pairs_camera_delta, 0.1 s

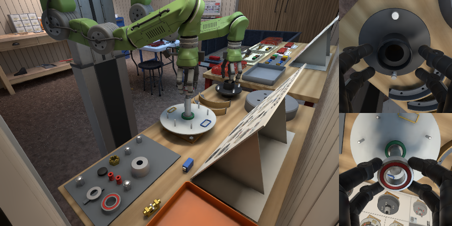R 69 -89 667, 5 85 53, 33 -51 79, 32, tips 19 -24 146, 18 24 146, -18 24 146, -18 -24 146. L 312 -181 936, 5 85 52, 16 51 -84, 60, tips 18 38 147, 18 -38 147, -18 -38 147, -18 38 147. Base. Camera 450, -5 -85 -53

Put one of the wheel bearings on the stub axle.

R: position x=+1 y=+11 z=+7 rotation rx=+0.0 ry=+0.0 rz=-0.1 grip=-15 thumb thumb_x=+0 thumb_y=+8 thumb_z=-2 index index_x=+0 index_y=-10 index_z=-3 middle middle_x=+0 middle_y=-12 middle_z=-3 ring ring_x=+0 ring_y=+9 ring_z=-2 | L: position x=+0 y=+0 z=+0 grip=+1 index index_x=+0 index_y=+0 index_z=+0 middle middle_x=+0 middle_y=+0 middle_z=+0 ring ring_x=+0 ring_y=+0 ring_z=+0 | base forward=+0 left=+0 turn_left=+0.0
